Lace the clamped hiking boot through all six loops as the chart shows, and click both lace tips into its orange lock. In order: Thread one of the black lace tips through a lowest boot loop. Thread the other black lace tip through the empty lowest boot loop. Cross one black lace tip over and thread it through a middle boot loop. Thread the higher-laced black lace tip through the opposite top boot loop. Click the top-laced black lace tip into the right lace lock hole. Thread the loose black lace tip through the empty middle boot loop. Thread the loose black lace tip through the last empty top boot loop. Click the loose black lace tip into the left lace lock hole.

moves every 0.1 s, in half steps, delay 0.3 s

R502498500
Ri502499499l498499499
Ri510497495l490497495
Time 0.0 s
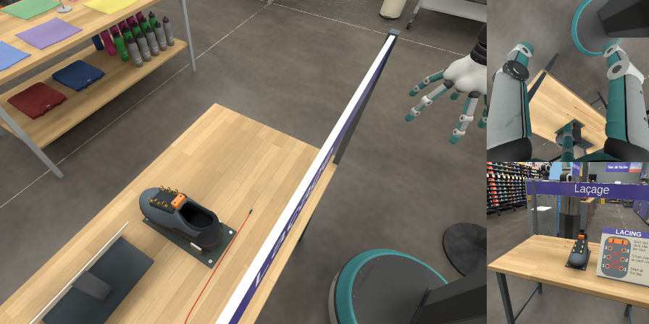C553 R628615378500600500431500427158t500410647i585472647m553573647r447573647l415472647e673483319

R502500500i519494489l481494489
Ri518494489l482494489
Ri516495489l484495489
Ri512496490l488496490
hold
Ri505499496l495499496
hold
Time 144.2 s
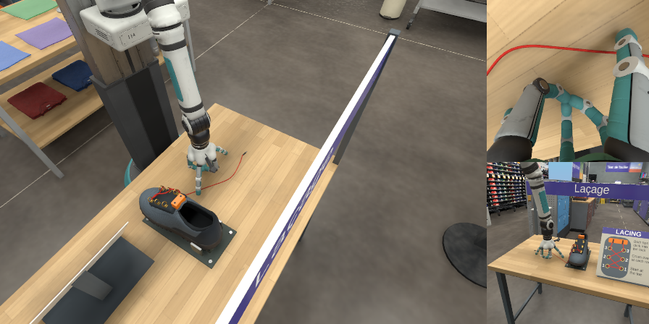C553 R466707399500600500410500544000t500493633i601467639m506505633r493506634l399467638e444549429

hold
hold
hold
hold
hold
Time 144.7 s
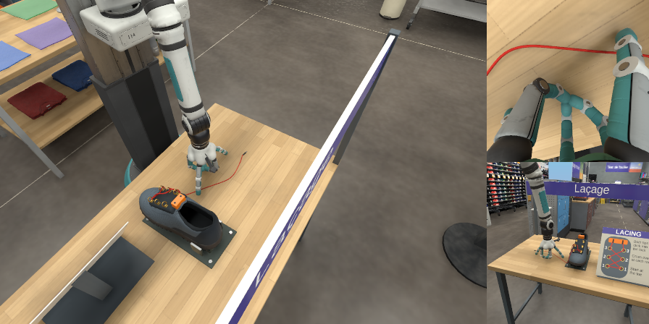C553 R466707399500600500410500544000t500493633i601467639m506505633r493506634l399467638e444549429

hold
hold
hold
hold
hold
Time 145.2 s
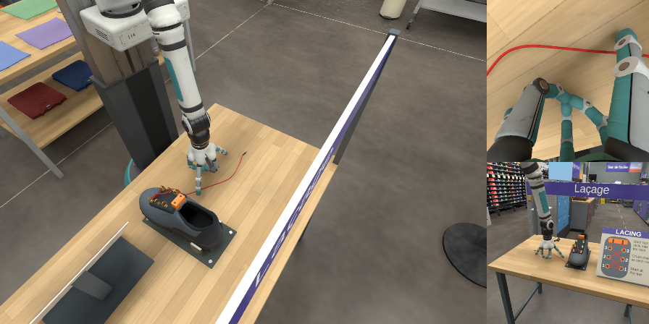C553 R466707399500600500410500544000t500493633i601467639m506505633r493506634l399467638e444549429

hold
hold
hold
hold
hold
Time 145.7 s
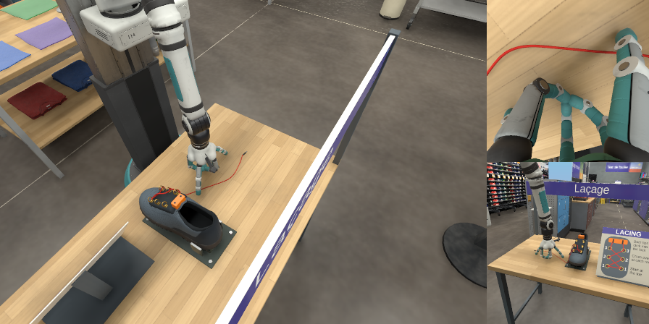C553 R466707399500600500410500544000t500493633i601467639m506505633r493506634l399467638e444549429

hold
hold
hold
hold
hold
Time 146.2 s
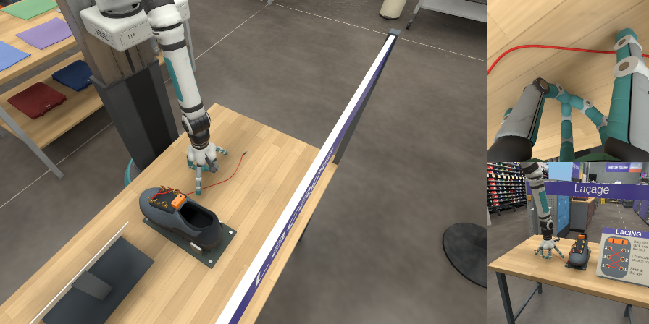C553 R466707399500600500410500544000t500493633i601467639m506505633r493506634l399467638e444549429

hold
hold
Rm498499498
hold
hold
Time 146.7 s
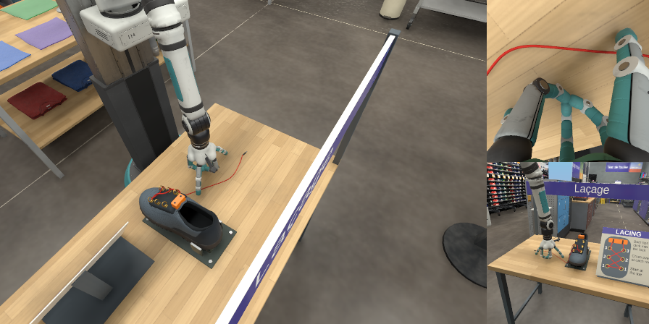C553 R466707399500600500410500544000t500493633i601467639m506505633r493506634l399467638e444549429

Rt500502499
hold
hold
hold
Rm497499498
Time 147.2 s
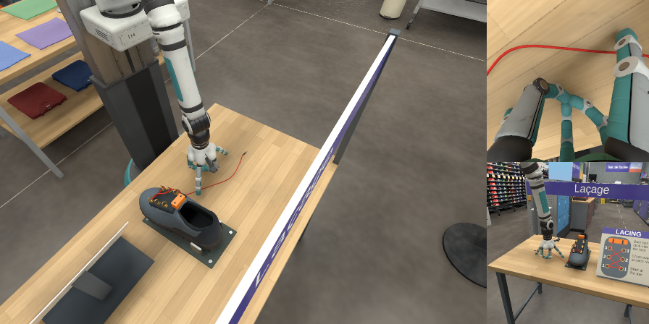C553 R466707399500600500410500544000t500493633i601467639m506505633r493506633l399467638e444549429

hold
hold
hold
hold
hold
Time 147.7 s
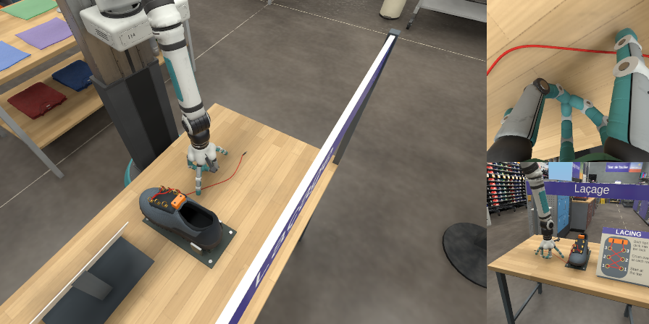C553 R466707399500600500410500544000t500494633i601467639m506505633r493506634l399467638e444549429

hold
hold
hold
hold
hold
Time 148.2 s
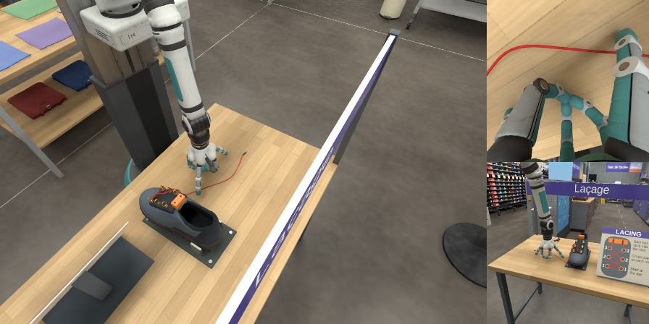C553 R466707399500600500410500544000t500494633i601467639m506505633r493506634l399467638e444549429

hold
R498490502i501500499
R498478502t500499499i504499497m499501499r501501498l496499497
R498460500500496502500t500495500i509497493m502505499r499504499l491497493
R498448500499486504500t500492500i510497492m503508499r497506499l489496491
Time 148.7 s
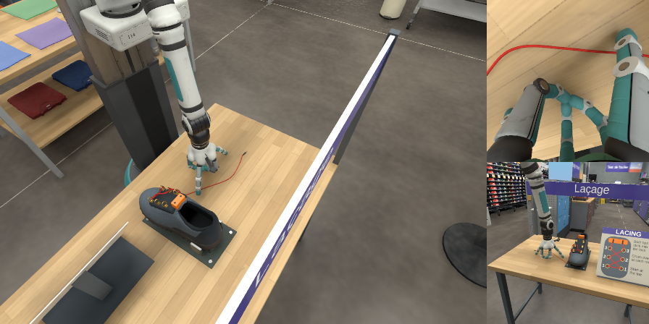C553 R466707399500600500410500544000t500494633i601467639m506505633r493506634l399467638e444549429

R498448500499464506500i508497493m503507500
R498458498498444510500
R498464498498430514500
R498464498498424516500r500501500
R496464497498424516500m499499500r501501500
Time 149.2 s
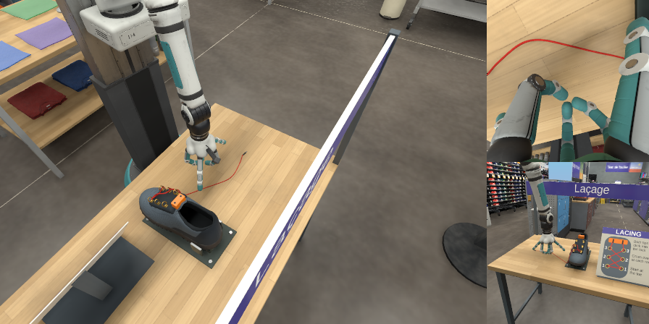C553 R465696399497600499404497526013t500486632i611464630m509512632r491511632l388463630e443541433

R496466497499424518500
R497468493499426520500r501500500
R494470489501426522500
R490478484500426524500
R487484478500428526500
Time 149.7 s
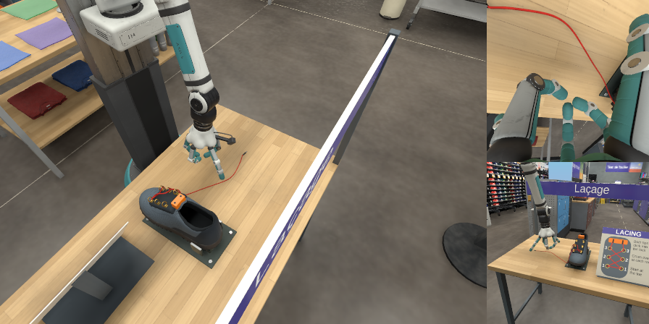C553 R465687398485598490411482458014t500485632i612463629m509512633r491512632l388463629e445534438

R486488474502428529500
R484492471501428531500
R483492469501430533500
R483492469503432535500
R482492471502432537500
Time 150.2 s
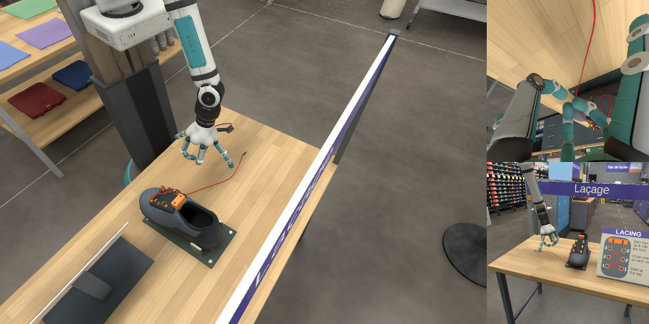C553 R462682392473593476465468412013t500485632i612463629m509512633r491512632l388463629e447533441

R482492471502432537500
R482492471504432539500
R481492469504434539500
R482492471504438539500
R482492473504444537500
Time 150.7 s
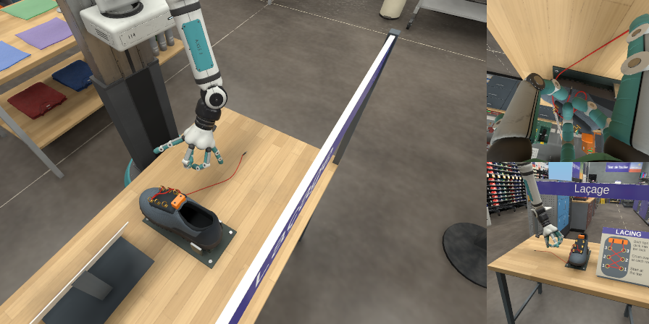C553 R458680384465585460529469409013t500485632i612463629m509512633r491512632l388463629e449535441

R485494477503454533500
R487496482502464527500
R492496489501474516500
R493496493500484510500
R496498497
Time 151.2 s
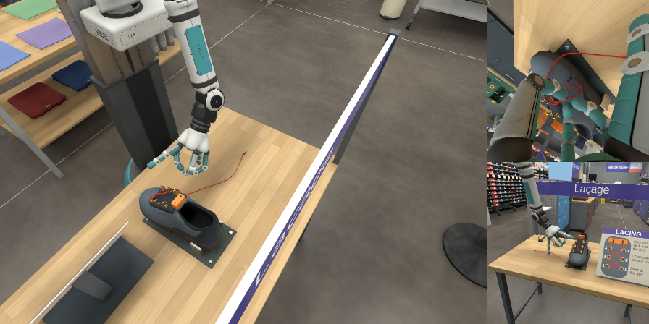C553 R454678375464573442581495442013t500485632i612463629m509512633r491512632l388463629e450538440

hold
hold
hold
R496500497498500500500
R495502495496502501500
R491504491493504505500
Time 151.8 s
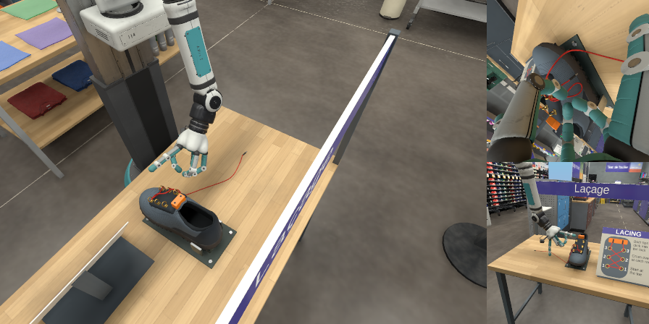C553 R453678374465571439587501451013t500485632i612463629m509512633r491512632l388463629e449539439

R490506486489506506500
R487510482485508508500
R485510477484508510500
R487510478484508510500
R489508482487508508500
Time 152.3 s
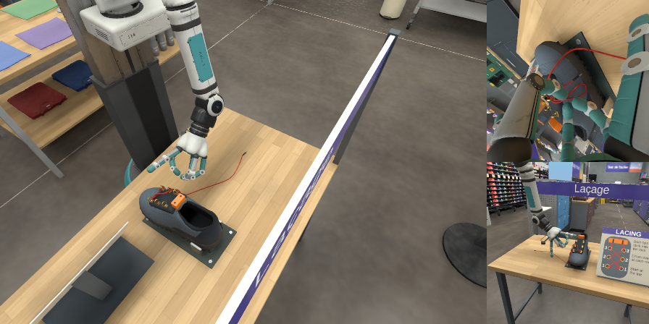C553 R451679371460566436585500448013t500485632i612463629m509512633r491512632l388463629e451542438

R492506489491504505500
R493502493493502503500
hold
hold
hold
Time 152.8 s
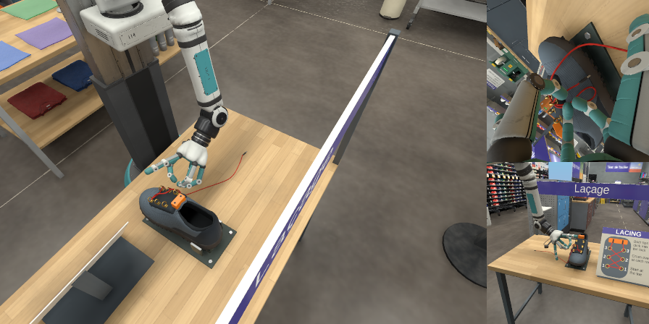C553 R448682366452555432582500443013t500485632i612463629m509512633r491512632l388463629e453552436

R498500500500500498500
R496500499499502496500
R494500497497506493500
R493502493498508490500
R491502493496508487500
R491502493496508487500
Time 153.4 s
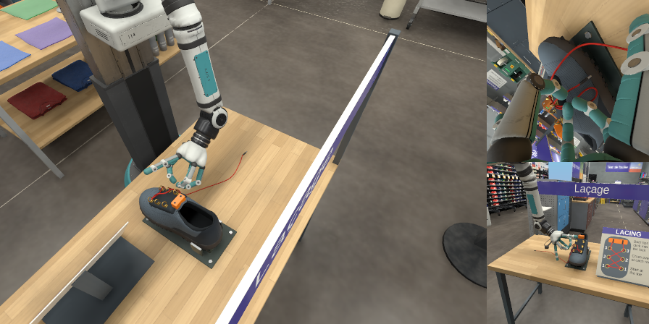C553 R448682366452555431581499442013t500485632i612463629m509512633r491512632l388463629e453552435

R493502493496508489500
R493502493
R493504495499502496500
R493504495
R493504495
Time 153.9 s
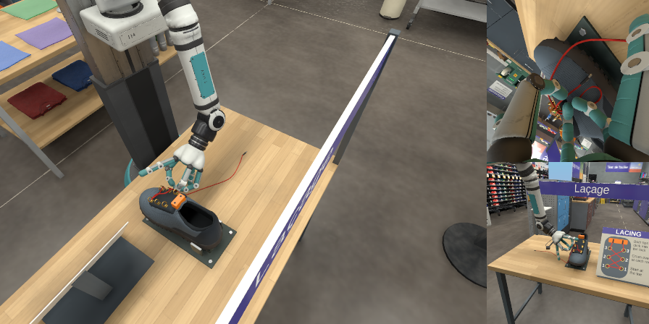C553 R447683363452557433576488436013t500485632i612463629m509512633r491512632l388463629e452552434

R493504493
R498498500r498501502
Rr497502503
Rr497502503
hold
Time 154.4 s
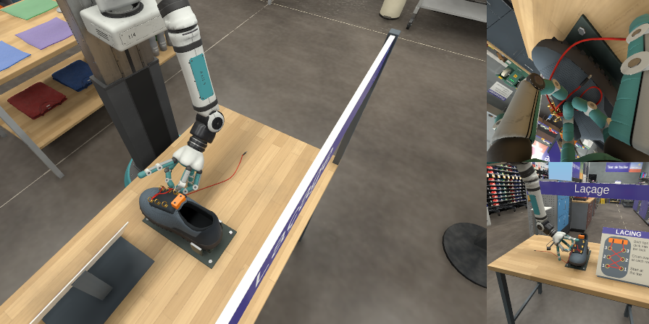C553 R446684362453557433576486436012t500485632i612463629m509512633r493511631l388463629e451553433

R496498499r497502502
Rr496502502
R496498499502500500500
R496498499502498502500
R496496499501492504500r496502502
R498494500501486508500
R498492502500482512500r496502502
R499492504502478514500
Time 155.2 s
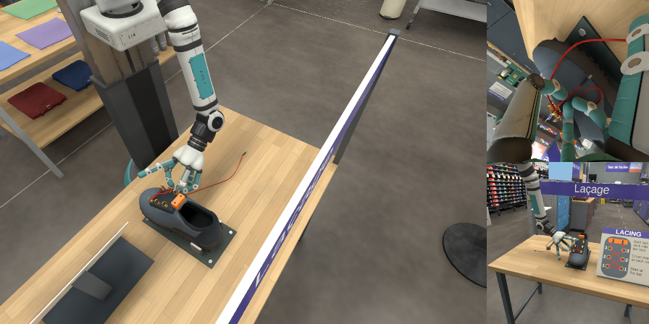C553 R446683363453557433576488436013t500485632i612463629m509512633r492512632l388463629e451553433

R497494504503474517500
R496500501501472518500r501500499
R494506501501474516500r503499499
R496506499502478512500
R496504499500482510500r502499499
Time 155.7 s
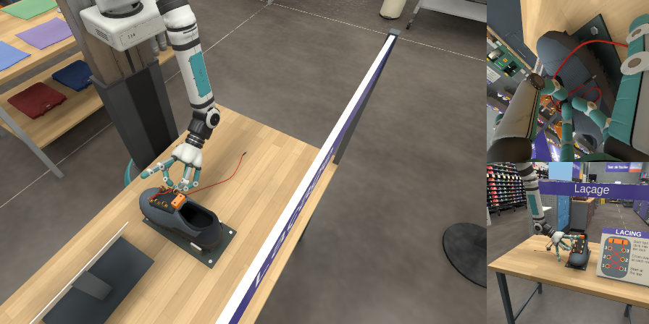C553 R446682363458554427586497449015t500485632i612463629m509512633r488513634l388463629e451552434

R496502499501488506500
R496500501499494504500
R498500502500498502500
hold
hold
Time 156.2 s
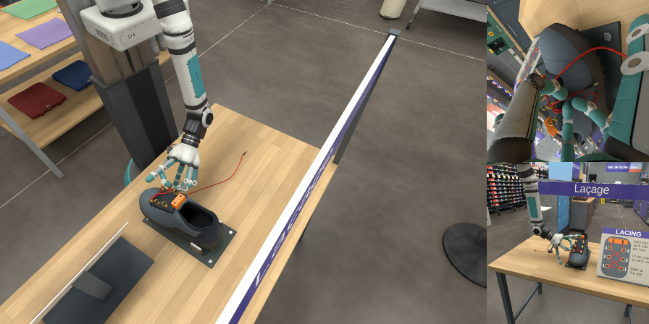C553 R446683363468550419594509468014t500485632i612463629m509512633r491513633l388463629e450553432

hold
hold
hold
R498498502
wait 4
R496500499
hold
R496500497
R498500498
hold
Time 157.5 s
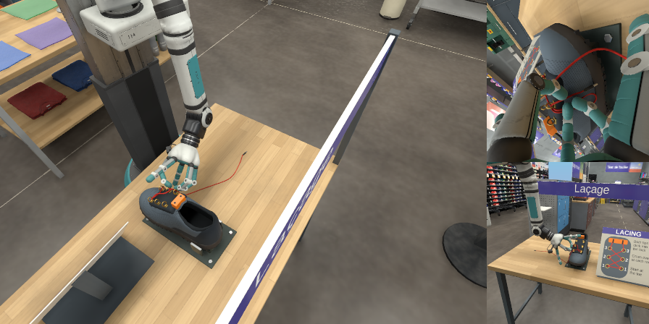C553 R446684363468550419595510469014t500485632i612463629m509512633r491512633l388463629e450554432

R498500500
R496500499
R496500497
hold
R498500500
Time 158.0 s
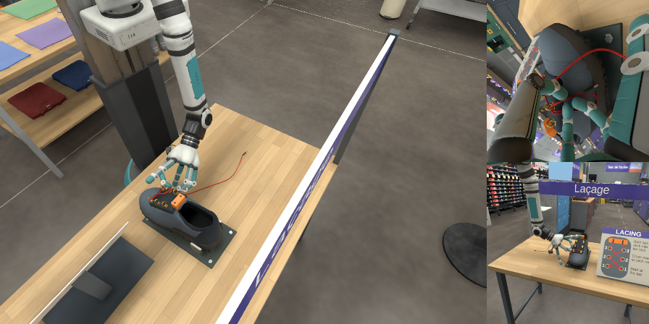C553 R445684362468550419595510469014t500485632i612463629m509512633r491512633l388463629e450554432

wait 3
Rt500503500m498497500r502498500
Rt500505500m497496500r503496500
Rm497496500
Rt500505500m497496500r503496500
Rt500505500m496495500r503496500
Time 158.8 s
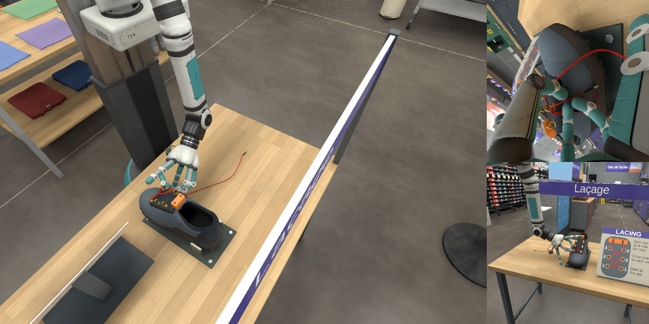C553 R445684362468549419595510469013t500486632i612463629m508512633r491512632l388463629e450554431

Rt500505500m496495501r504496500
Rt500505500m495495501r505495501
Rt500505500m495495499r506494500
Rt500503499m497499499r506494499
Rt500503497m497498498r504497497
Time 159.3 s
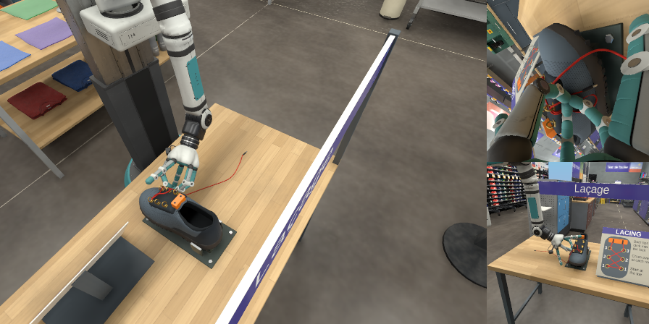C553 R445684362468550419595510469000t500494633i612463629m505505635r494507635l388463629e450554431

Rt500506494i499500502m494496496r505495495l501501501
Rt500509492i496501504m492494494r507493493l505502505
R496500499t500510492i494502505m492493493r508492493l506502505
R497498504i494502505m492493493l506502505
R499498508502502498500i494502505l506502505
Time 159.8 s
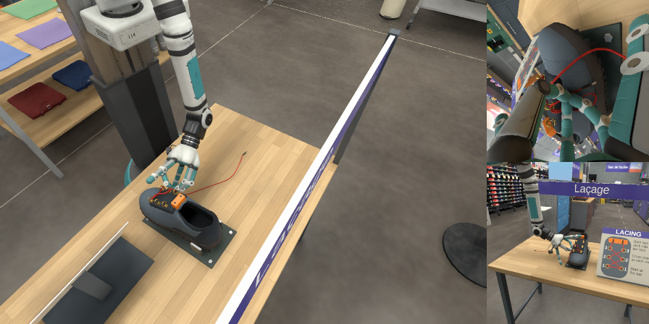C553 R446684362468549419595510469000t500494635i612463629m506504636r494505636l388463630e450554432

R503496509505504495500i494502505l506502505
R505496509509506491500t500510491i494502504l506502504
R505496509512508488500i494502504l506502504
R505496509512508488500i494502504l504501503
R503496509512508490500i493502504l506502504
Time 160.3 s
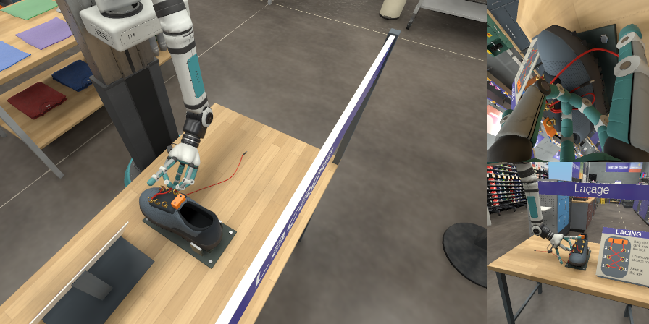C553 R446684364468552421594509467000t500494635i603466637m505503636r494505637l397466637e450553432

R503496507511506492500i493502504r508492492l505502503
R501498504507504493500i494502503l501500500
R500498502503504496500i495502503l501500500
R500498502502502498500i496502502l502501501
Rl504501502
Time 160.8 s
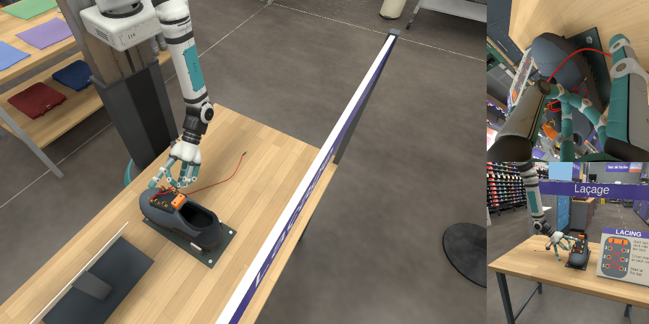C553 R448684366468563429592504462000t500494635i594469643m505503636r494505637l405469643e448547434

Rl504501502
Rl503501501
hold
Rl502501501
Rl502501501
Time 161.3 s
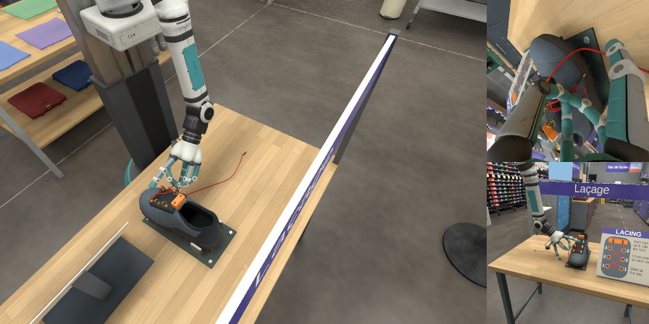C553 R448684366468565430592503461000t500494635i589471645m505503636r494505637l408470644e448546434

R498498502502500498500
R499498506509502495500
R502498510513504492500
R504498513520504489500
R505498517525506486500
R505500517526506486500
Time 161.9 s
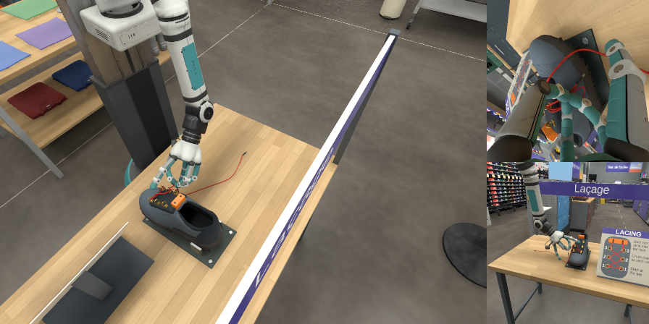C553 R448684367469567433592503460000t500494635i589471645m505503636r494505637l411471645e447545434

R505500517526506486500
R507500519524504488500
R511500522520502489500
R510502526516500490500
R512504528513500492500
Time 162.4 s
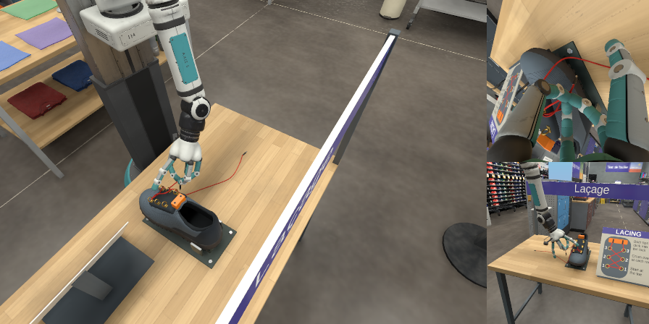C553 R450684371474583450590501456000t500494635i589471645m505503636r494505637l411471645e443538434

R512504528513498494500
R512504528513498494500
R510504528513500494500
R510504528513500494500
R510504524511498494500t500508493m493495494r506494494
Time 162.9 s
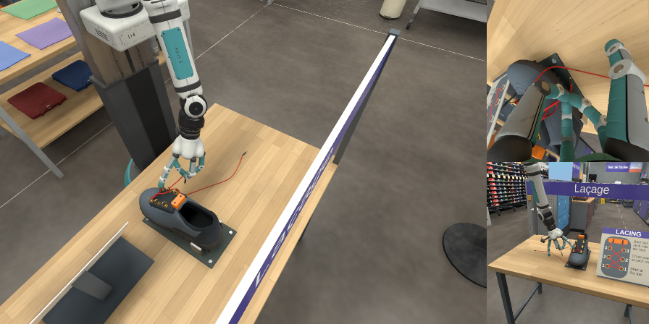C553 R454686378481591463590501456000t500494635i589471645m505503636r494505637l411471645e441535435

R509502520509498493500
R504500515507500497500
R501500508
hold
hold
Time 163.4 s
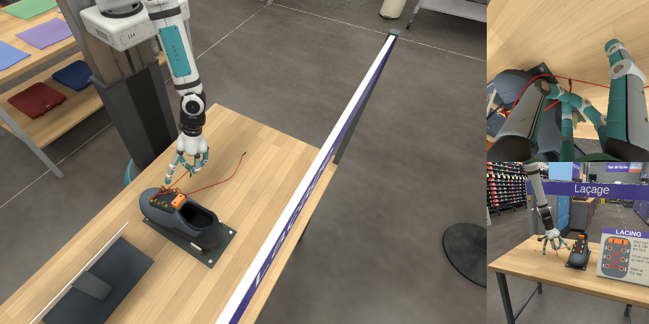C553 R457687385487595473590500457000t500494635i589471645m505503636r494505637l411471645e441534436

R498498500
hold
hold
hold
hold
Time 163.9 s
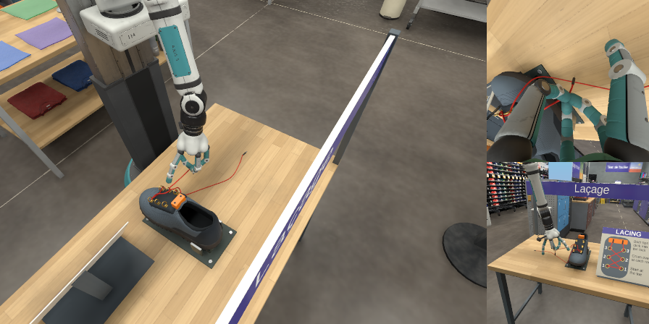C553 R458687386487596474590501457000t500494635i589471645m505503636r494505637l411471645e441534436

R501498508502500498500
R505500517
R513500530505500497500
R520500542507500497500
R523498548507500497500
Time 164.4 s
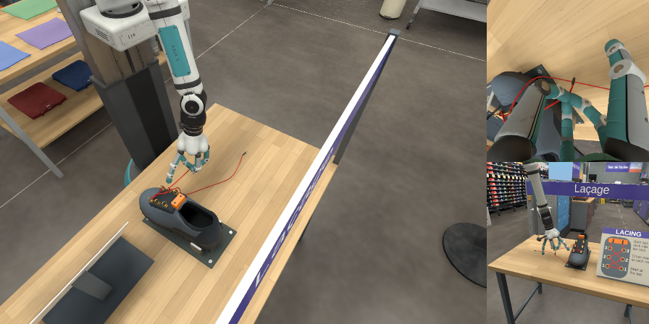C553 R458687386487596475590501457000t500494635i589471645m505503636r494505637l411471645e441534436

R523500550507502497500
R525500550509502495500
R525500550509500495500
R525500550509500495500
R523500550509500495500
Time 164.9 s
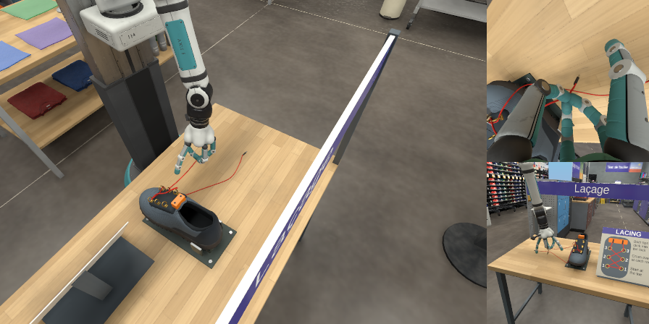C553 R463687396489597479590501457000t500494635i589471645m505503636r494505637l411471645e445532440

R516506537511502496500
R507516521513502494500
R493528495515502492500
R482532471516502490500
R481532467513502492500
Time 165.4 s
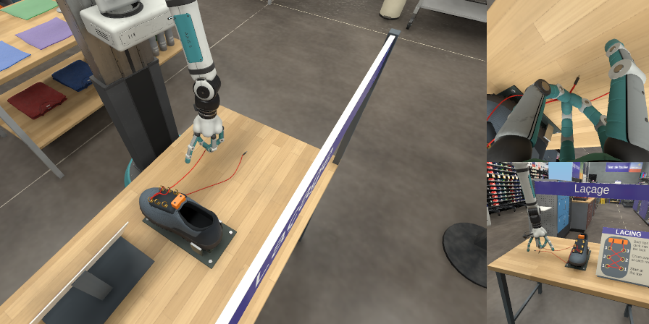C553 R470688409493599486590501456000t500494635i589471645m505503636r494505637l411471645e449531444

R482528471509502493500
R485524477505500497500
R487520480
R489518482
R489518482
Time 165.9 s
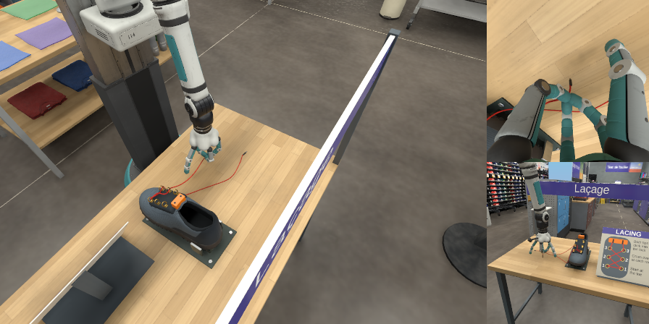C553 R468696406499600499589501454000t500494635i589471645m505503636r494505637l411471645e445539435

R489518480
R489516482
R488512484
R488510484
R490510486
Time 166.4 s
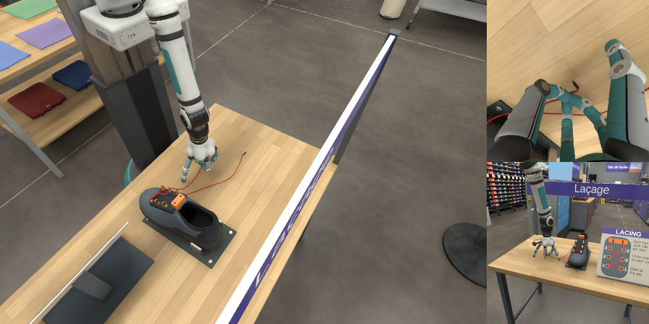C553 R465702400499600500589501454000t500494635i589471645m505503636r494505637l411471645e443545431

R494506489
R497502495
hold
hold
hold
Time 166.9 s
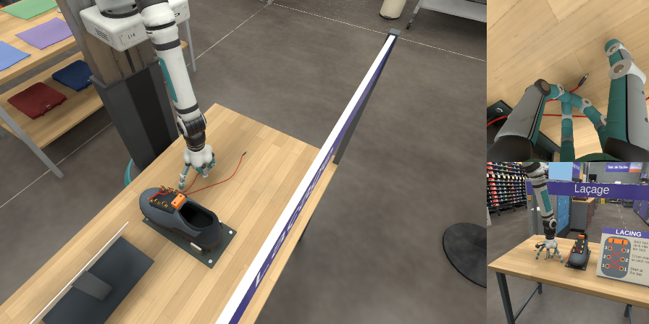C553 R463705395499600500589501454000t500494635i589471645m505503636r494505637l411471645e442548428

hold
hold
hold
hold
hold
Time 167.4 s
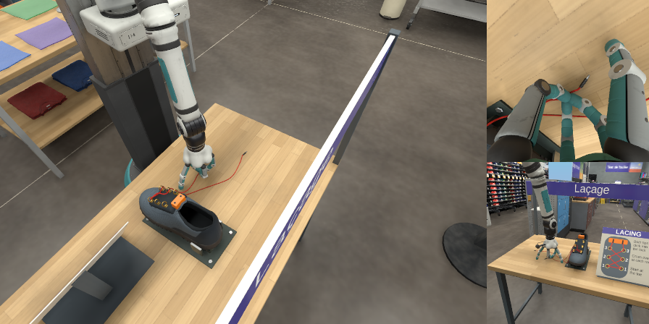C553 R463706395499600500589501454000t500494635i589471645m505503636r494505637l411471645e441549428

hold
hold
hold
hold
hold
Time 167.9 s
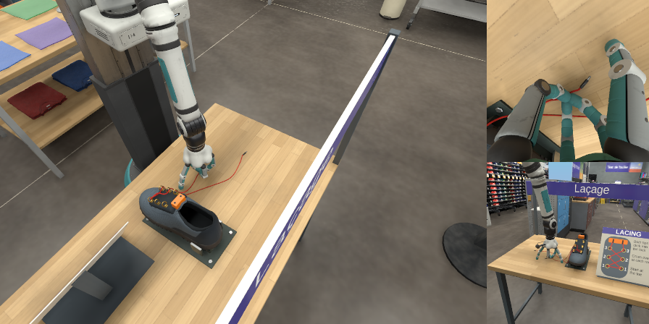C553 R463706395499600500589501454000t500494635i589471645m505503636r494505637l411471645e442549428

hold
hold
hold
hold
hold
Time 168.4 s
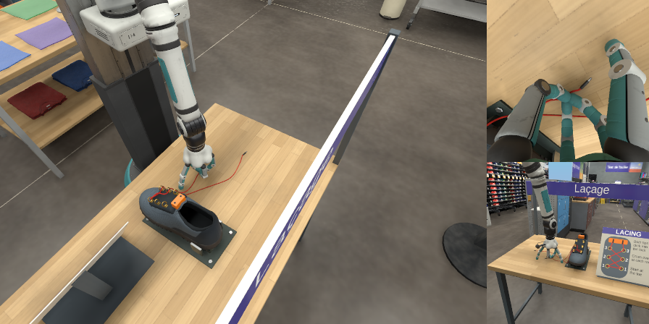C553 R463706395499600500589501454000t500494635i589471645m505503636r494505637l411471645e442549428

hold
R498502502
Rt500505494i504498498m495497495r505496494l496498498
R498502500t500498496i513495492m500503497r500502496l487495492
R500502500t500493497i522493485m503508496r496508499l478493486
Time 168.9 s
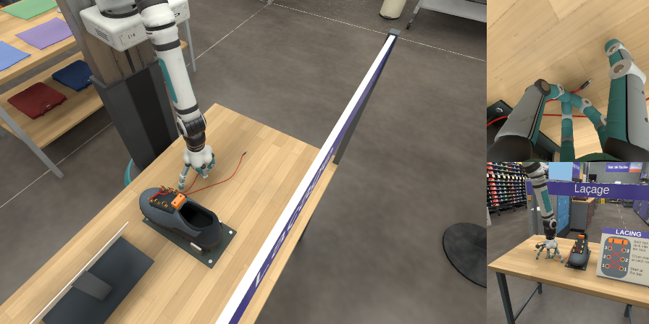C553 R463706395499600500589501454000t500494635i589471645m505503636r494505637l411471645e442549428

R500502502t500492499i519494487m504509498r496509500
R500502500i513496490m503507499r498506499l487496490
R498500500r499502498
Rt500499500m500501500
Ri503499497
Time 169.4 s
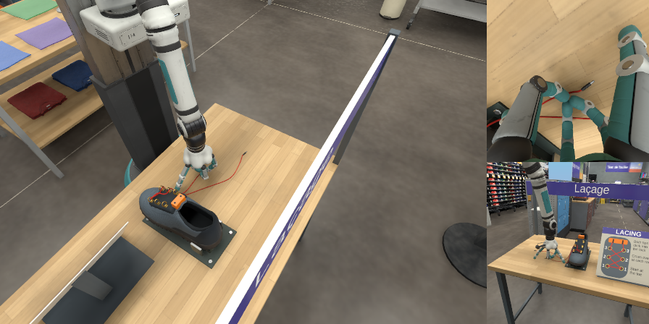C553 R463707396499600500589501454008t500488632i607465634m508509633r492510635l392465634e442549428

hold
Ri504499496
hold
hold
hold
